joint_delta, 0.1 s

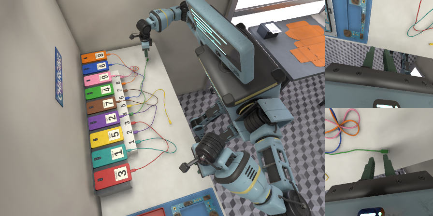R joints 98 93 -73 111 91 -88 28, 379 -516 927, 1 1 -100, -17 -99 -1, 23. L joints 136 72 -81 124 111 -110 54, 370 343 1092, 1 2 -100, -2 -100 -2, 23. Torso joints 407. Base. Camera 566 494 1857, -15 -51 -85, -96 29 0

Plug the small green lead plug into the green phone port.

R489510509499502507685500
